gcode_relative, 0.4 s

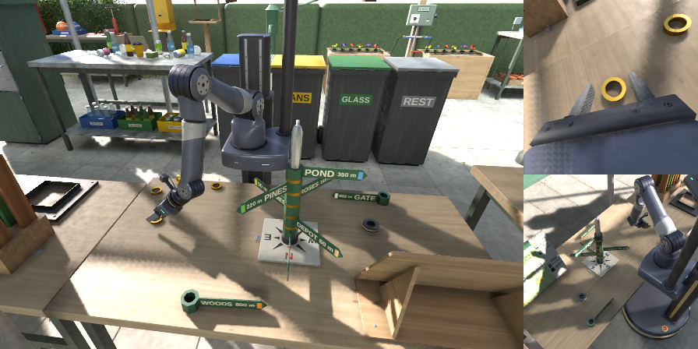R 404 -302 39, -11 -75 -65, -99 15 0, 65. Base. Camera 1167 200 729, -84 -11 -54, -13 99 0

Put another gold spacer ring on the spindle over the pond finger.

G91 G1 X-0.1 Y-0.9 Z-16.9
